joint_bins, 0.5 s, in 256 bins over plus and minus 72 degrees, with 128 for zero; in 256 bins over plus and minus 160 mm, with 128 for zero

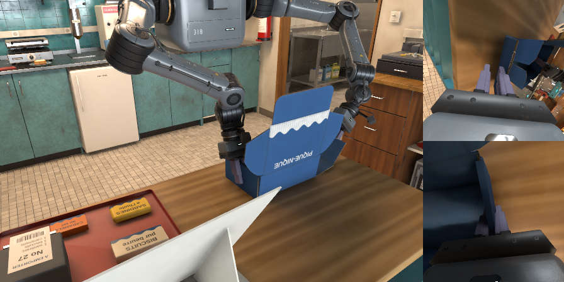R joints 75 31 -114 109 -57 -41 -18, 427 -130 35, 34 0 -94, 0 -100 0, 13. L joints 74 64 -116 95 -24 25 -55, 430 259 54, 7 -69 -72, 0 -72 69, 19. Torso joints 558. Base. Camera 1086 -636 537, -78 47 -41, 53 85 -2

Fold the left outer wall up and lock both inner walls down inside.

128 128 128 128 128 128 128 1 119 137 134 154 152 99 134 191 128 128 128 128
